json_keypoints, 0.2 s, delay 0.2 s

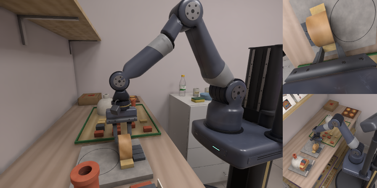R 532 -9 51, 1 10 -100, 100 -5 0, 39. Base. Camera 592 465 335, -27 -94 -22, -96 28 -1
{"arm": {"points": [531.0, -20.1, 170.3, 502.2, -7.3, 50.8, 561.2, -10.1, 50.9]}, "base": [0.0, 0.0, 0.000]}

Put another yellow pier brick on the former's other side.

{"arm": {"points": [530.8, -18.8, 157.2, 505.0, -6.0, 37.7, 558.3, -8.6, 37.8]}, "base": [0.1, -0.1, 0.000]}
